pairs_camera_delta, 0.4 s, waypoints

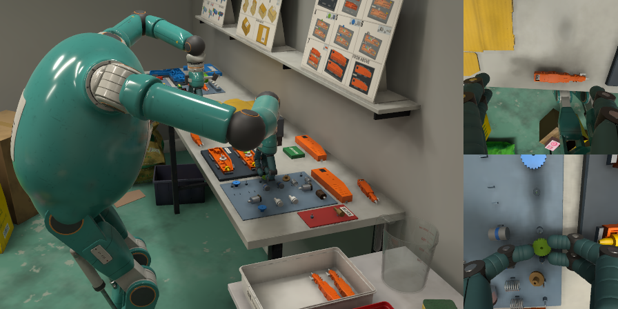R 105 71 1475, 1 92 39, -28 -37 89, 15, tips 0 -17 129, 12 15 131, -12 16 130. L -128 -168 1806, 1 92 40, 30 37 -88, 126, tips 0 75 145, 12 -74 147, -12 -74 147. Base. Camera 661, -2 -92 -39

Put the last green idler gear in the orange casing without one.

R: position x=-25 y=-40 z=+12 rotation rx=-0.2 ry=-14.4 rz=-6.2 grip=-15 thumb thumb_x=+0 thumb_y=+2 thumb_z=-1 index index_x=+0 index_y=-2 index_z=-1 middle middle_x=+0 middle_y=-2 middle_z=-1
